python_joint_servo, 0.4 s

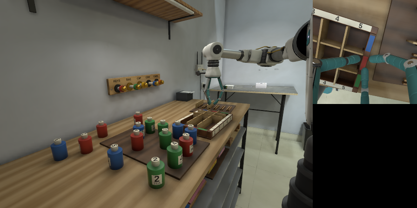R joints 82 66 -71 115 -92 98 -29, 447 -260 88, 1 1 -100, -23 -97 -1, 20, tips 0 -17 199, 14 8 199, -14 8 199. Torso joints 277. Base. Camera 104 604 303, 65 -72 -23, -75 -66 -5
arm.servo_j([1.440, 1.155, -1.245, 2.005, -1.611, 1.702, -0.507])
arm.gripper.move(0.020)
arm.move_thumb(0.000, -0.017, 0.199)
arm.move_index(0.014, 0.008, 0.199)
arm.move_middle(-0.014, 0.008, 0.199)
torso.move(0.277)
base.move(0.000, 0.000, 0.000)

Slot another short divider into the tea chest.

arm.servo_j([1.430, 1.211, -1.228, 1.912, -1.614, 1.705, -0.288])
arm.gripper.move(0.021)
arm.move_thumb(0.000, -0.016, 0.200)
arm.move_index(0.015, 0.008, 0.200)
